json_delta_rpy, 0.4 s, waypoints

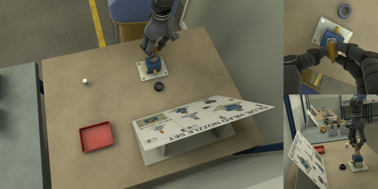R 498 5 159, 0 1 -100, 53 -85 -1, 16, tips 0 -20 176, 15 18 178, -15 19 178. Camera 941 -115 763, -38 6 -92, 10 99 2

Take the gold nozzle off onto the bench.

{"arm": {"position": {"x": 1.5, "y": -13.9, "z": 20.4}, "rotation": {"roll": 0.2, "pitch": 0.0, "yaw": 7.6}, "grip": 0.00, "thumb": {"thumb_x": 0.0, "thumb_y": 5.7, "thumb_z": -1.9}, "index": {"index_x": 0.0, "index_y": -3.6, "index_z": -1.1}, "middle": {"middle_x": 0.0, "middle_y": -5.5, "middle_z": -1.8}}}
